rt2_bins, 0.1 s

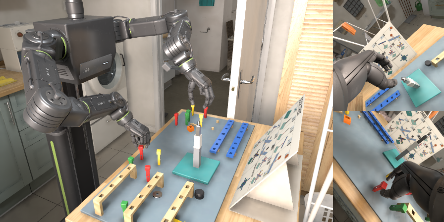R 370 -79 920, -1 0 -100, 96 29 -1, 16, tips 13 19 104, 12 59 106, 5 37 62, -8 34 55, -18 33 50. L 586 -38 1120, 0 -1 -100, -100 5 0, 31, tips 13 -17 104, 20 -61 105, 5 -61 105, -8 -34 55, -18 -32 50. Base. Camera 860 -811 1476, -41 80 -43, 89 45 -2

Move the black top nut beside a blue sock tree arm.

0 133 125 131 126 127 140 205 128 128 128 128 128 128 128 128 128 128 128 128 128 128 128 128 128 128 128 128 128 157 128 128 128 128 128 128 128 128 128 128 128 128 128 128 128 128 128 128
